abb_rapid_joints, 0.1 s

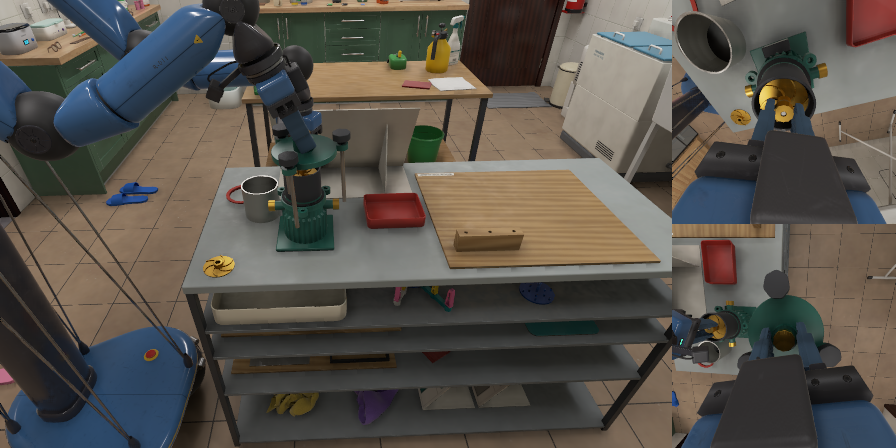R joints -14 34 89 0 -100 0, 671 -72 387, 38 10 -92, 24 -97 0, 36. L joints -6 36 58 0 -94 70, 642 159 221, 0 -1 -100, 90 -43 0, 26. Torso joints 845. Base. Camera 729 -718 682, -1 80 -59, 100 0 -1
T_ROB_R: MoveAbsJ [-13.5,34.1,89.1,0.4,-100.1,-0.3], vmax, fine, tool0;
T_ROB_R: g_MoveTo 35.5;
T_ROB_L: MoveAbsJ [-5.6,36.4,57.6,0.3,-94.2,70.4], vmax, fine, tool0;
T_ROB_L: g_MoveTo 26.5;
Set_torso [845.0];
Set_base [0.0,0.0,0.0];

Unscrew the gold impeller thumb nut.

T_ROB_R: MoveAbsJ [-13.6,34.1,89.5,0.4,-100.3,-0.2], vmax, fine, tool0;
T_ROB_R: g_MoveTo 0.0;
T_ROB_L: MoveAbsJ [-5.6,36.6,57.4,0.1,-94.3,97.9], vmax, fine, tool0;
T_ROB_L: g_MoveTo 0.5;
